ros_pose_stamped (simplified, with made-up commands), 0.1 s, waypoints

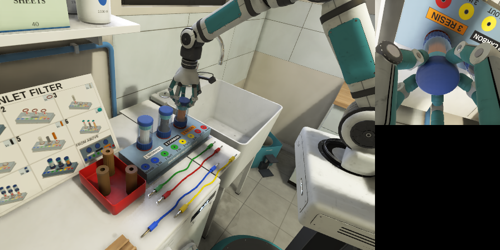R 601 -182 164, 0 1 -100, 72 69 0, 48, tips 0 -31 145, 30 -11 146, 20 25 146, -19 26 145, -30 -9 146. Base. Camera 350 576 599, 23 -79 -57, -92 -36 14
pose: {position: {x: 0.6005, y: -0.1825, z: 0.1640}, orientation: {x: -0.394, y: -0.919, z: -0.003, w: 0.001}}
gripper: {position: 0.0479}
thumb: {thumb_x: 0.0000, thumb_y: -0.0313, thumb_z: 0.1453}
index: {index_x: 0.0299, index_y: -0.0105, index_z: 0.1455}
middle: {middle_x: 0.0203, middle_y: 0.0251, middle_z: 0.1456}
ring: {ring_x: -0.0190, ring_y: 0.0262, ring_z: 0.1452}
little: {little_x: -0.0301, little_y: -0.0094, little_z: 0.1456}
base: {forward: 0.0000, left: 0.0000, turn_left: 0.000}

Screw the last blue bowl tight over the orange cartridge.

pose: {position: {x: 0.6013, y: -0.1823, z: 0.1653}, orientation: {x: -0.675, y: -0.738, z: 0.001, w: 0.003}}
gripper: {position: 0.0339}
thumb: {thumb_x: 0.0000, thumb_y: -0.0022, thumb_z: 0.1284}
index: {index_x: -0.0093, index_y: 0.0032, index_z: 0.1173}
middle: {middle_x: -0.0056, middle_y: -0.0082, middle_z: 0.1173}
ring: {ring_x: 0.0052, ring_y: -0.0074, ring_z: 0.1182}
little: {little_x: 0.0095, little_y: 0.0025, little_z: 0.1179}
base: {forward: 0.0007, left: 0.0005, turn_left: 0.000}
